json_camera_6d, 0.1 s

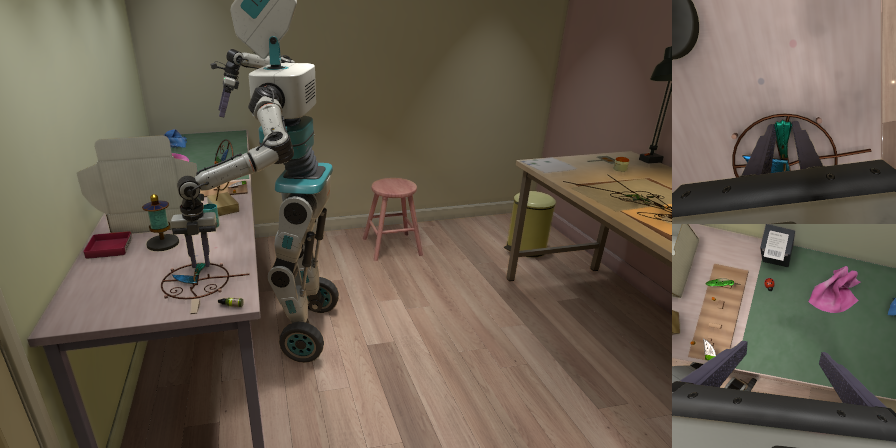R -546 -538 2301, -32 89 34, -24 -42 88, 128. L -435 125 1550, 2 90 43, 99 -7 11, 30. Base. Camera 1579, -2 -90 -43
{"right": {"position": [-0.546, -0.538, 2.301], "rotation": [-0.919, -0.199, -0.342, -0.235, -0.419, 0.877], "gripper": 0.128}, "left": {"position": [-0.435, 0.125, 1.550], "rotation": [-0.134, -0.427, 0.894, 0.991, -0.074, 0.113], "gripper": 0.030}, "base": [0.000, 0.000, 0.000]}

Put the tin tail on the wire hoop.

{"right": {"position": [-0.546, -0.538, 2.301], "rotation": [-0.919, -0.199, -0.342, -0.235, -0.419, 0.877], "gripper": 0.128}, "left": {"position": [-0.435, 0.125, 1.550], "rotation": [-0.135, -0.427, 0.894, 0.991, -0.075, 0.113], "gripper": 0.045}, "base": [0.000, 0.000, 0.000]}
